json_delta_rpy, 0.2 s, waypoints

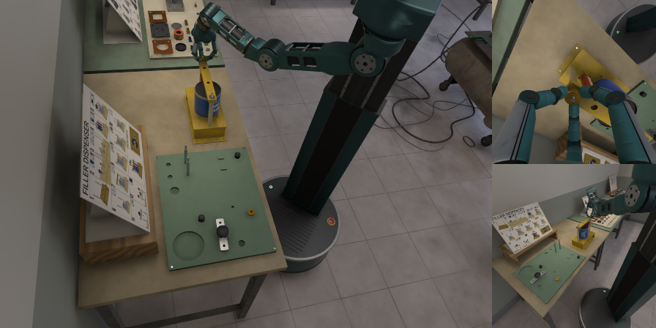R 37 -621 1010, 1 1 -100, 61 79 1, 20, tips 0 -19 152, 15 9 151, -16 9 152. Base. Camera 1084 73 1974, -56 -22 -80, -51 85 13

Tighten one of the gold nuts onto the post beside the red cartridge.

{"arm": {"position": {"x": 0.6, "y": -1.5, "z": 0.8}, "rotation": {"roll": -0.5, "pitch": 0.5, "yaw": -21.5}, "grip": 0.03, "thumb": {"thumb_x": 0.0, "thumb_y": 23.0, "thumb_z": -12.0}, "index": {"index_x": -26.0, "index_y": -15.0, "index_z": -18.0}, "middle": {"middle_x": 28.0, "middle_y": -16.0, "middle_z": -20.0}}}
